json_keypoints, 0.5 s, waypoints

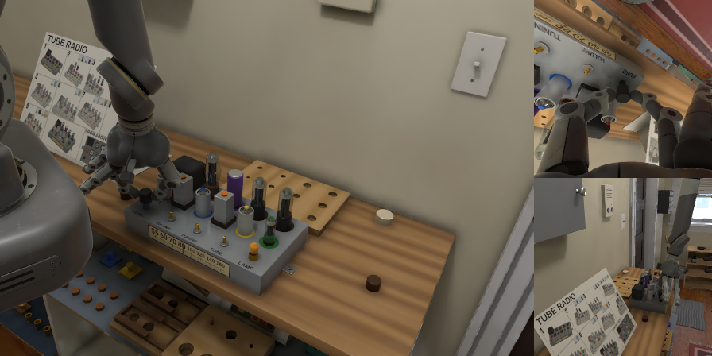R 371 259 94, 13 23 -97, -74 66 6, 23, tips 0 -24 175, 30 122 160, 0 22 178, -30 124 157. Base. Camera 53 -463 610, 57 63 -52, 77 -63 7
{"arm": {"points": [355.4, 232.2, 209.9, 386.5, 245.2, 92.8, 354.7, 273.6, 95.3], "thumb": [0.0, -24.1, 175.2], "index": [30.3, 121.9, 159.5], "middle": [0.0, 21.9, 178.1], "ring": [-30.3, 124.3, 157.2]}, "base": [0.0, 0.0, 0.000]}

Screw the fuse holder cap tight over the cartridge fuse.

{"arm": {"points": [339.7, 255.3, 209.6, 370.3, 248.0, 93.1, 370.5, 274.0, 94.4], "thumb": [0.0, -17.1, 172.9], "index": [30.3, 107.1, 170.5], "middle": [0.0, 8.8, 173.7], "ring": [-30.3, 108.9, 168.8]}}
